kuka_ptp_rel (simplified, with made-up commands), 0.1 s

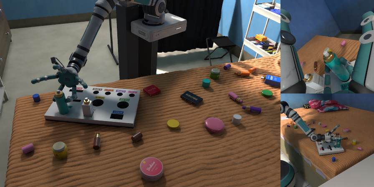R joints 76 59 79 -43 -50 -154, 384 -783 786, 71 -70 -9, -8 5 -100, 124, tips 0 -119 127, 110 -36 130, 27 38 146, -25 36 146, -112 -37 129. Torso joints 464. Base. Camera 1252 -1028 1398, -64 49 -59, 61 79 1

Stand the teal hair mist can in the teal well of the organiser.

PTP_REL {A1 0.11, A2 0.44, A3 0.26, A4 0.88, A5 -1.71, A6 -1.16}
GRIP(108.4)
